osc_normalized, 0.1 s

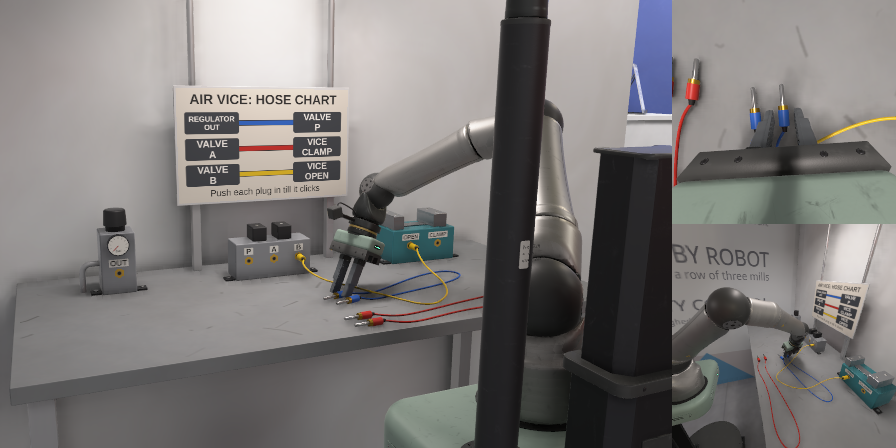R 548 78 17, -12 41 -90, 96 29 0, 27. Base. Camera -667 639 438, 89 -40 -20, -41 -91 2

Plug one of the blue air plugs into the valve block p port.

[0.000, 0.000, 0.000, 0.000, 0.000, 0.000, 1.00, 0.000, 0.000, 0.000]
